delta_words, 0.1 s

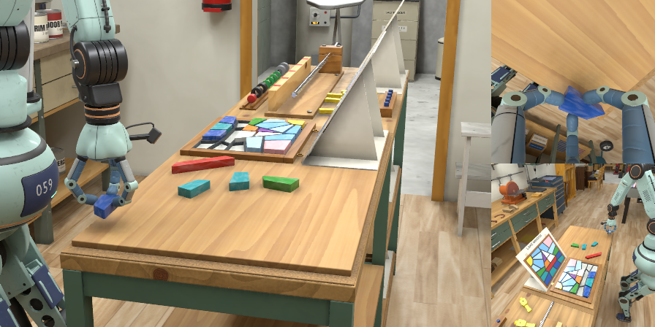R -243 470 1262, 0 100 0, -14 0 -99, 32, tips 0 -23 131, 22 12 132, -21 11 132. Base. Camera 519, 0 30 95, 100 0 0

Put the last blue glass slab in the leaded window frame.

R right 18 up 19 away 43 ccw 15 close 15t500506497i486493492m514495492
